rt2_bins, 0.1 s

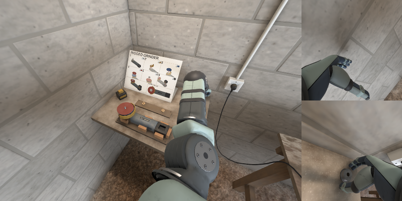R 115 -841 17, 0 0 -100, -49 -87 0, 49, tips 12 8 104, 20 70 106, 6 70 105, -8 34 56. L 519 131 254, 5 4 -100, -100 -2 -5, 81, tips 13 11 103, 18 -89 104, 3 -90 105, -10 -90 102. Base. Head -58 45. Camera 97 -73 630, 38 -60 -70, -84 -54 0

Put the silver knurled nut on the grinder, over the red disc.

0 128 128 128 128 128 128 98 128 128 128 128 128 128 128 128 128 128 128 128 128 128 128 128 128 128 0 128 128 128 128 128 128 128 128 128 128 128 128 128 128 128 128 128
